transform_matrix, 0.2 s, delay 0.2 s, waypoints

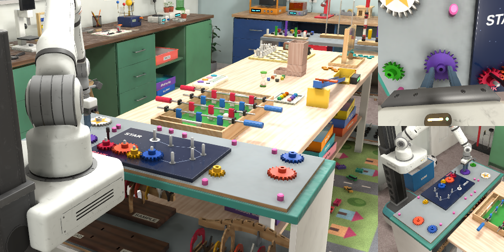R 506 332 52, 0 0 -100, 0 -100 0, 33. Base. Camera -703 -770 637, 82 46 -34, 49 -87 0
matrix: 1.000 0.001 0.004 0.506 0.001 -1.000 0.005 0.332 0.004 -0.005 -1.000 0.052; gripper: 0.033
base: 0.000 0.000 0.000

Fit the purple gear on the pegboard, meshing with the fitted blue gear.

matrix: 1.000 0.001 0.004 0.506 0.001 -1.000 0.005 0.332 0.004 -0.005 -1.000 0.037
